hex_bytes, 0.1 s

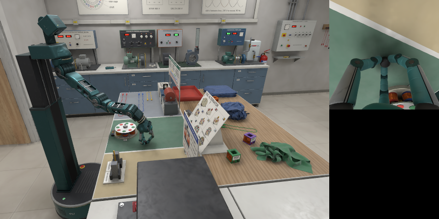R -134 729 1050, 0 100 0, -100 0 -1, 18, tips 0 -15 151, 17 10 152, -16 9 151. Base. Camera 752, 0 42 91, 100 1 0

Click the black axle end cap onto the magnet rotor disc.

79286C7978017FC7E5F9D800800800800800800800800800800800800
